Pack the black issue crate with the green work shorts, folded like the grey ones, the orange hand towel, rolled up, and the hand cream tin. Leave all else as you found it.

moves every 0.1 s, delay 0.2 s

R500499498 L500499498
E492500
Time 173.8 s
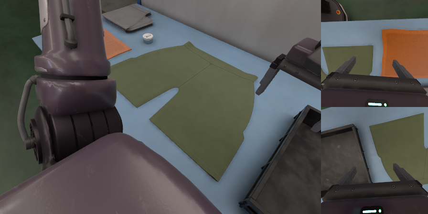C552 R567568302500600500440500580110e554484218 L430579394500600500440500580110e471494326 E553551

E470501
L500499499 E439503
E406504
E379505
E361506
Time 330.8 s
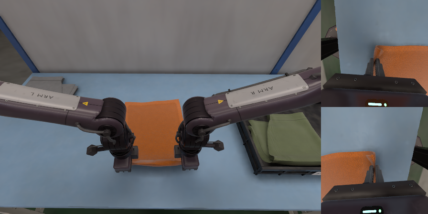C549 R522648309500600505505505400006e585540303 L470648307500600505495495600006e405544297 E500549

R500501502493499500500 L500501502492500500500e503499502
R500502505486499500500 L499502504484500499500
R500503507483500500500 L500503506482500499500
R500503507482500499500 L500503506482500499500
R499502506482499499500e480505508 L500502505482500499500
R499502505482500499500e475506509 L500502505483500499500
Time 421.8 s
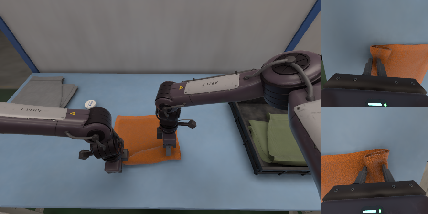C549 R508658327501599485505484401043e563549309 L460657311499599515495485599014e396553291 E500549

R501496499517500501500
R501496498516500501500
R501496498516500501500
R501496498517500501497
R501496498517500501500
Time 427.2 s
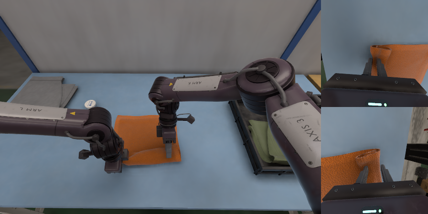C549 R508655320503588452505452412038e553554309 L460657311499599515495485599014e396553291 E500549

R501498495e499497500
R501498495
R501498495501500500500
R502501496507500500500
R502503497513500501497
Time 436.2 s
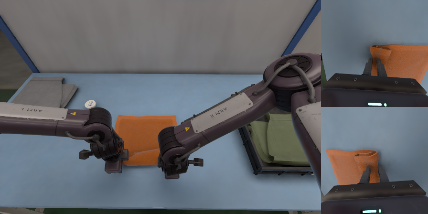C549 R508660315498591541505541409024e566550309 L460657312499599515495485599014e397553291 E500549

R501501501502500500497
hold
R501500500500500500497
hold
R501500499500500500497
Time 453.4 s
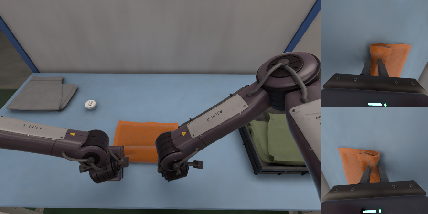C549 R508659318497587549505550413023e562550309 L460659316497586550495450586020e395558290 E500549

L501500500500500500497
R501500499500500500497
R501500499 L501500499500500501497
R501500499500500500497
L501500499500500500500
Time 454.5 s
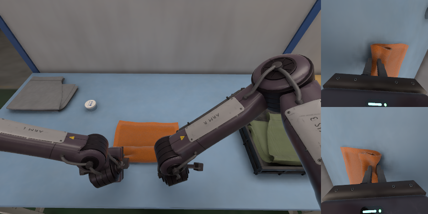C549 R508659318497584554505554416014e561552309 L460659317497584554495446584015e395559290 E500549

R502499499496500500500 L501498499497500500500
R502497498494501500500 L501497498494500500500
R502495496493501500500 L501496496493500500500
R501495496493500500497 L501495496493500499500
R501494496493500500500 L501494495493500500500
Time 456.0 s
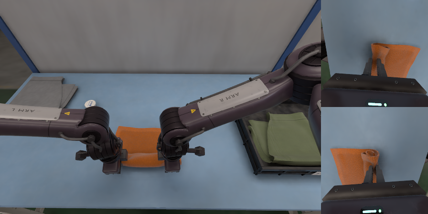C549 R508652311499599516505516401008e571544308 L460652309499599516494484599014e394553289 E500549

R502494491488500499500 L501495490488500499500
R501494491489500499500 L502494489488500499500
R501494492489500500500 L501494490488500500500
R501497497489500500500 L500496497489501500500
R501499504489500500500 L501499504489500499500e511494508
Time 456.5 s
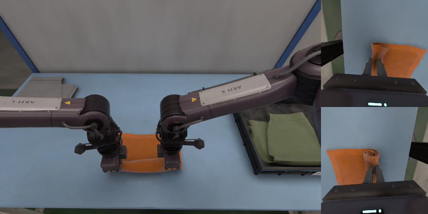C549 R509649307500600493505493400008e573544307 L461649304501600493494507600014e395552290 E500549

R500501507489499499500 L501501507489500500500e515491512
R500501507489500499500 L500501508490500500500e515495511
R500500507489500500500 L500501507490500500500e514498511
R500500507490500500500 L500500507490500499500
R501502508491500499500 L500501508491500499500
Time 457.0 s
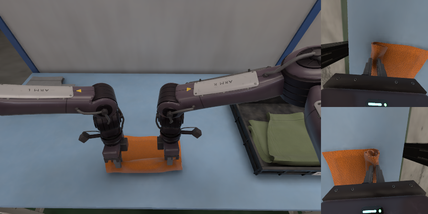C549 R508649310501596472505472404008e570546308 L460649307502596472494528596014e401549294 E500549

R501503508493500499500 L500503508493500500500e517501510
R500503509494500500500 L500503509494500500500e520498510
R501503509494500500500 L500502509494500500500e520498510
R501503509494500499500 L499503509494500500500
R500503508494500500500 L499503509495500500500
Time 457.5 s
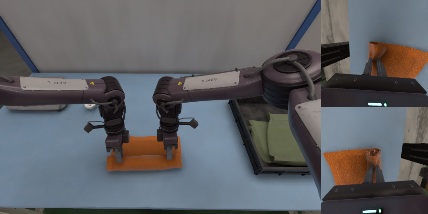C549 R508651315502591458505458410008e563549309 L460651312503591458495542591014e409549299 E500549

R500501505 L500501505497500500500
hold
hold
hold
hold
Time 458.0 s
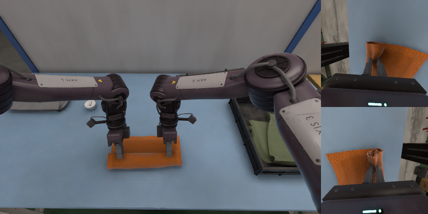C549 R508652318502588452505452413008e556551309 L460652315503588452495548588014e415549302 E500549

hold
R500500503500499499500 L500500502
R500500505 L500501505
R500501506 L500502507
R500502507 L500502507
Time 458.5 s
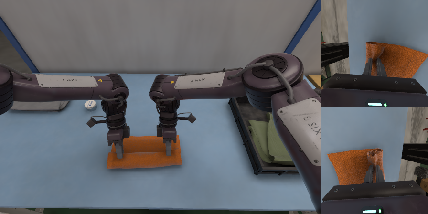C549 R508652319503588452505452413008e555551309 L460652316503588452495548588014e415550302 E500549

R501502507 L500502507
R501501506 L501501507
R500502506501500500500 L501501506
R500502505502500500500 L500502506501501501500
R501502505 L500502506502501501500
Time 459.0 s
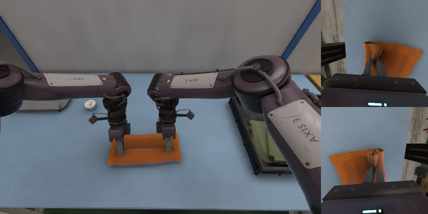C549 R508653324503588452505452412008e550552309 L460653321503588452495548588014e419551303 E500549

R501502505502500500500 L500502506503500500500
R501503505 L500502505
R500502505502500500500 L500502505502500500500
hold
hold
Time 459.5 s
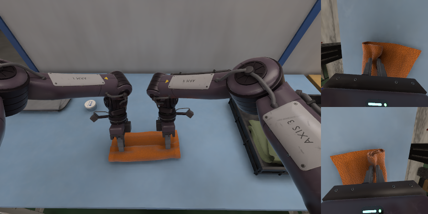C549 R507655327503589455505454411008e548553308 L459655324502589455495545589014e421551304 E500549

hold
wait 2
R502500499
R502500498
hold
hold
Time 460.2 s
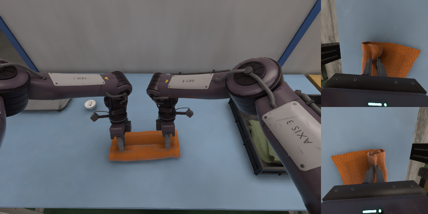C549 R507655328503589455505455411008e547553308 L459655325502590456495545589014e421551304 E500549

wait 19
R501499498500500501509
R501499498500500501513
R501499498
R501499497
hold
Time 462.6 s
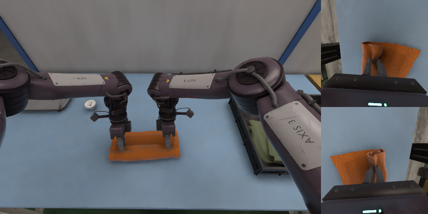C549 R507655328502589455505455411009e548553308 L459655325502590456495545589014e421551304 E500549

R501498498501500500504
R501496499
R501494500501500500504
R501492499502500500500
R501492499
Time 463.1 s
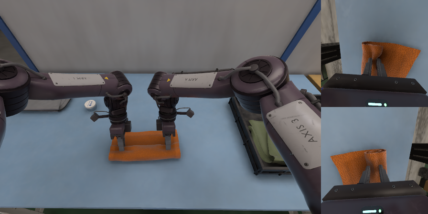C549 R507654328502590456505456410029e549552308 L459655325502590456495545589014e421551304 E500549

R501492499502500500500
R501492499503500500505
R501494498506501501500e511489499
R501495496509500501500e518488500
R502494495511500501500e522492499
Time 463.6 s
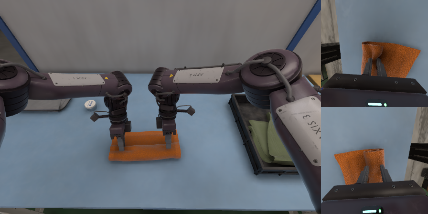C549 R507650328502592461505461408034e553549309 L459655325502590455495545589014e421551304 E500549

R501495496512500501503
R501496496512500500500
R500496495512500500500
R500498493511500501500
R501501490511500501500
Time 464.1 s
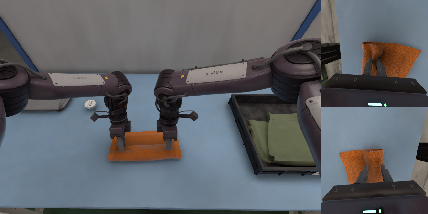C549 R508647326501598482505482402037e564543308 L459655325502590455495545589014e421551304 E500549

R501501489511500501500
R501501489511500501503
R501501490511500501500
R501501489511500500500
R501501490512500500500
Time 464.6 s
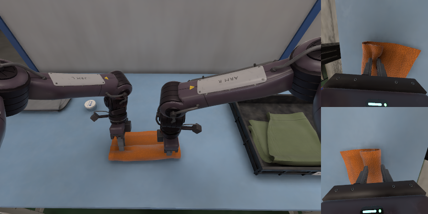C549 R508648322499600503506503400037e571542307 L459655325502590456495545589014e421551304 E500549

R501501491511500501500
R501501494506500501500
R500500497502500500500
R500500499
hold
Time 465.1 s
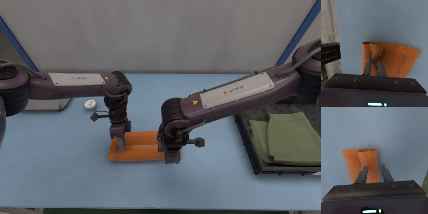C549 R508649318498598520505520402040e572541307 L459655325502590456495545589014e421551305 E500549

hold
hold
R500504500502501500500e495499501
R500509501505501499500e492502502 L500499499500499500500
R500511501507500499500
R500511500506500500500
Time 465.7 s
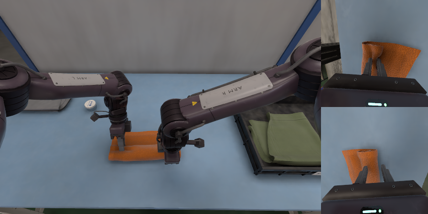C549 R508650318498598521505521402040e571541307 L459655325502590456495545589014e421551304 E500549

R500508500504500501500
R501505499502500500500
R501504499
R500505499501500500500 L500500499500500500504
R500505499
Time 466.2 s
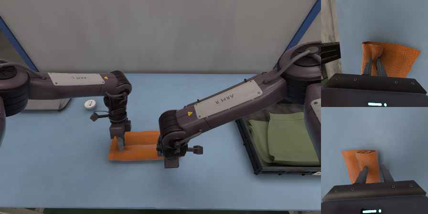C549 R508655319499596530505530405040e568544308 L459655325503589455495545589014e421551304 E500549

R500505499501500500500 L500499498501500500507
R501505499
R501504499501500500500 L500499498500500500503
L501499497
L501498497500500500503
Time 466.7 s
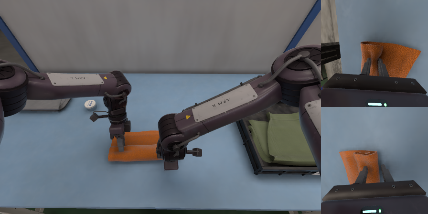C549 R508657319499595531505531405040e567547308 L459655325503590456495544590021e420551304 E500549

R500501499 L500495499501500500500
L500493500502500500504
L501492500
L501492500502500500500
L500492500
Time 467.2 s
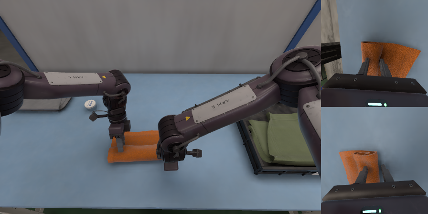C549 R508658319499595532505532405040e567547308 L459653325503590457495543590031e419550304 E500549

L500493500502500500504
L500494499506500501500
L500495496510500501500
L501495495512500500500e482490491
L501494496512500501500
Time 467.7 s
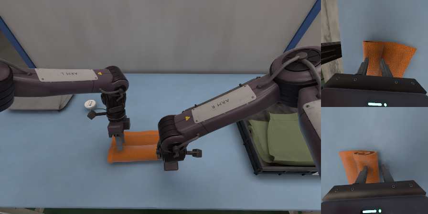C549 R508658319499595532505532405040e566547308 L459649325502593462494538592035e415547302 E500549

L500495497511500501500
L501496497511500500504
L501499493511500500500
L501501490512500501500
L501501489512500501500
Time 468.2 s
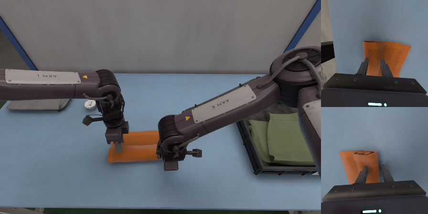C549 R508658319499595532505532405040e567547308 L459647324501599483494517598035e406543297 E500549

L501501489511500501506
L501502489511500500500
L501502489511500500500
L501502489511500501500
L501501490511500501500
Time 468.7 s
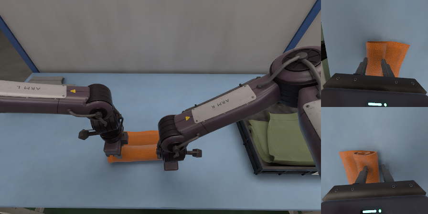C549 R508658319499595532505532405040e567547308 L460648319500600506494494600041e399543293 E500549

L501500493
L501500497502500500500
hold
hold
R501501500500499501500 L500504499502500500500
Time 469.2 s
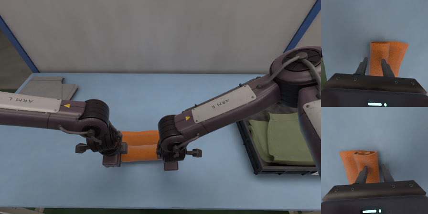C549 R508658319499595532505532405040e567547309 L460649315499598520494480598041e397544291 E500549

L500508498505501500500
R501501500 L501510497506501500500
L501509498506500501500e504506504
L501508499504500501500e505504504
L501506499502500500500e503502503
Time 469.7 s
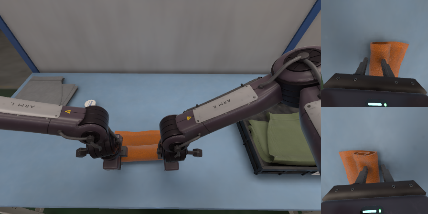C549 R508658319498595532506532405040e567547309 L460652315499597526495474596041e397547291 E500549

R501501499 L500504499
L500504499501500500500
L500505499501500500500
R501501499500500500497 L501504499501500500497e498509498
L501505499501500500500
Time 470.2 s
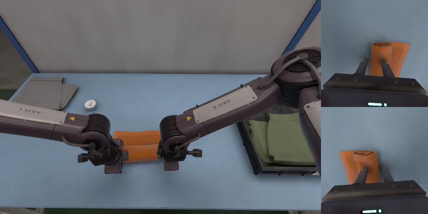C549 R508659319498595532505532405040e567547308 L460656314498595530495470595041e398549292 E500549

L500505499
R501500500500500500500 L500503500501500500500
R501501501502500500500 L500502501502500500500
R500501501503500500497 L500501501503500501497
R500501501503500501500 L500501501504500501500
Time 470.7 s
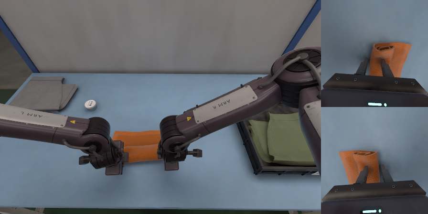C549 R508658320498594533506533406037e567547309 L460658315499595532495468594038e397551292 E500549

R501501501504500501497 L500501501504500500497
R501501502505500500500 L500500502505500500500e496507497
R501501501505500500497 L500500501505500501497e497509499
R500500501506500500500 L500500501506500501500
R501501502507501500497 L500501502507500500497
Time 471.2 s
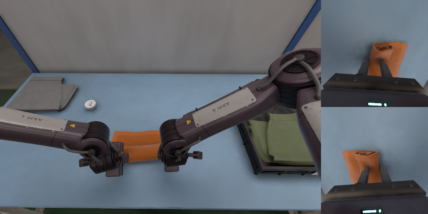C549 R508658321497592540505540409031e566548309 L460658316498592540495460592032e397553292 E500549

R501501502508501500500 L500501502508500500500e496508496
R500500502509500501497 L499500502509500501497e493513494
R500500501509500501500 L499500502509499501500e493515493
R501501500505500500497 L500500501506499500497
L500500500502500500500
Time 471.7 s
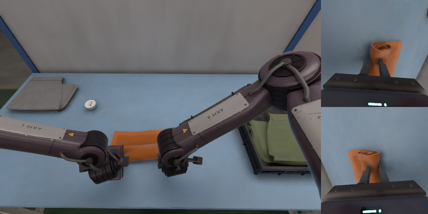C549 R508658322496585553505553415024e563550309 L460658317497585552496447585025e395558290 E500549

R501501500501500500497 L500501500500500500497
hold
R501500500500500500497 L500500500500500501497
hold
L501501499500500500497
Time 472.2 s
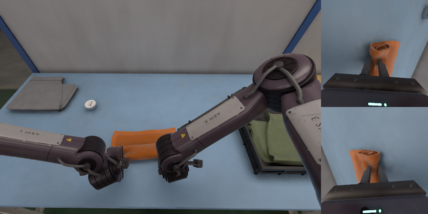C549 R508658322496582557505557418021e561551310 L460658318497582557495443582021e394560288 E500549

R501501499
hold
hold
R502499498496501499500 L500499499496500500500
R502497496493501499500e504492500 L500498498493500501500
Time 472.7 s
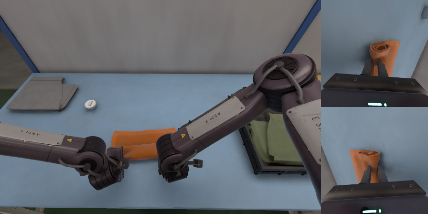C549 R508658322496582557505557418019e561551309 L460658318497582557495443582018e394560289 E500549

R502496495492500499497 L500497496492500501500
R502495495492500499500 L500495495492500500497
R501494495492500500500 L500494495492500500500
R501494494493500500500 L501495496492500500500
R501495495493500500497 L501495496493500500500
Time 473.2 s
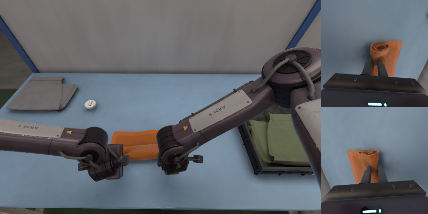C549 R508656321498588547505547412017e564548309 L460656316497588547495453588018e393559288 E500549

R501495495492500499500 L500494496492500500497
R501494493490500499497 L500494493490500500500
R501494490489500500500 L501494491489500500500
R502494489488500500500 L501494490488500500500
R502494488487500499497 L501494490487500500500
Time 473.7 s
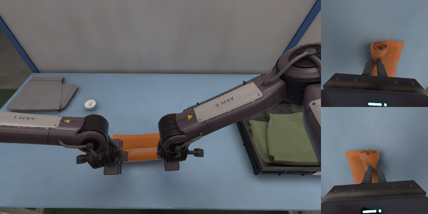C549 R508654317498595531505531405014e568545308 L460654313498595531495469595015e393556288 E500549

R501494488487500499500 L501494490487499500500
R501494488488500499500e503495499 L501494490488500500497
R501494489488500499500 L501494490488500499500
R501494489488500499500 L501493489488500499500
R502493488487500500500 L501493489487500500500e505492506
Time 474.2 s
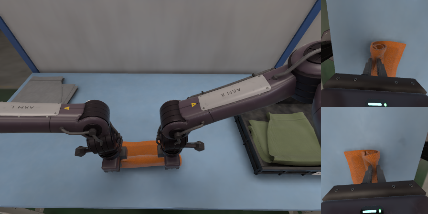C549 R508650311500600508506508400012e571543307 L460650308499600508495492600015e394554289 E500549

R502493489487500500500e502501499 L501494490487500500500e509488508
R501497496488500499500 L501496497488500500500e510491508
R500500504489500499497 L501499504489500500500e512492510
R500501507490500500500 L500501507489500500500e515491512
R500501507490500500500 L500501507489500499500e514496510
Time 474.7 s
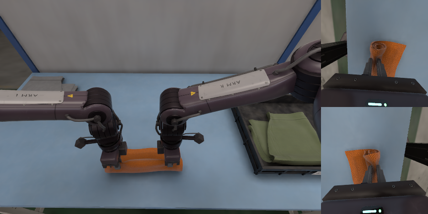C549 R508648308501599484505484401012e572543307 L460648305500599484495516599013e397550291 E500549

R501500507489500499500 L500500507490500499500e516500509
R501500507489500499500 L500501507490500500500e517500511
R500501508492500499500 L500502507491500500500e521496512
R501503508493500499500 L499503508493500500500e519498510
R501503509494500500500 L499502510494500500500e518502509
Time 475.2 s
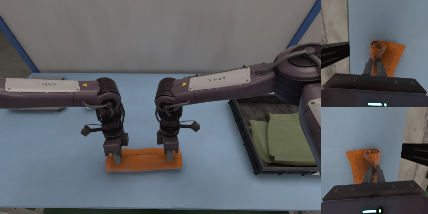C549 R508648312502594465505465407011e566545308 L460649310502594465495535593013e405547296 E500549

R500503509494500500500 L499503509494500500500e519504509
R501503509494500499500 L500503509494500500500e521506509
R501503508494500500500 L500503508494500500500
R500501505
hold
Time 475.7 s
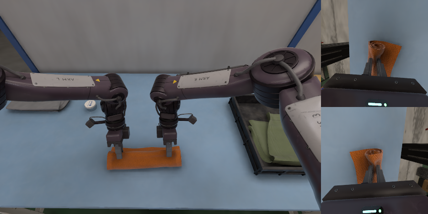C549 R508651318503588453504453412011e557548309 L460651315502588453495547588013e413548301 E500549

hold
hold
R501500499
L500499500
R501500502 L501500503
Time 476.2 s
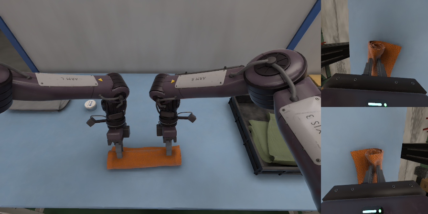C549 R508651319502588452505452412010e555549309 L460651316503588452495548588013e415549302 E500549

R501500505 L501500505
R501501506 L500500506
R501501506 L500500507
R501501507 L500501507
R500501507 L500502507
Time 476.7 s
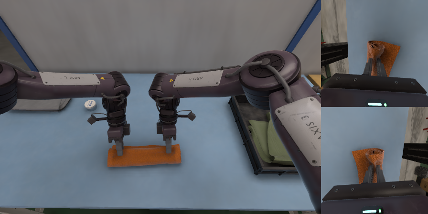C549 R508651321502588452505452412010e553550309 L460651319503588452495548588013e417549303 E500549

R500502506501499500500 L500502506
R501503506 L500502506501501500500
R501503505502500500500 L500502506502501500500
R501502506 L500502506502500500500
R501502506502500500500 L500503505502500501500
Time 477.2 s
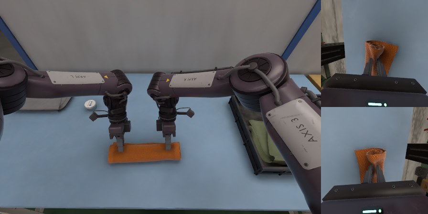C549 R508653326503588453505453412010e549551308 L459652323502588453496547588013e421550304 E500549

R501502505502500500500 L500503505502500501500
R501501502502500500500 L500501503
R501500500
R501500499
hold
